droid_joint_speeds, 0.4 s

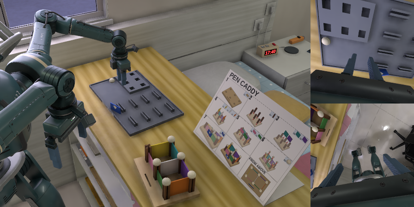R joints 125 21 -89 100 -56 97 -98, 352 -27 332, 0 0 -100, 0 -100 0, 110. L joints 68 124 -86 101 99 -73 27, 164 632 92, 0 0 -100, 77 -63 0, 32. Torso joints 410. Base. Camera 799 -563 980, -29 74 -60, 93 37 1

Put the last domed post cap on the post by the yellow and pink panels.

[0.00, 0.00, 0.00, 0.00, 0.00, 0.00, 0.00, 0.00, 0.16, 0.13, -0.33, -0.57, 0.13, 0.06, -0.68, 0.71, -0.001, 0.000, 0.000, 0.000]
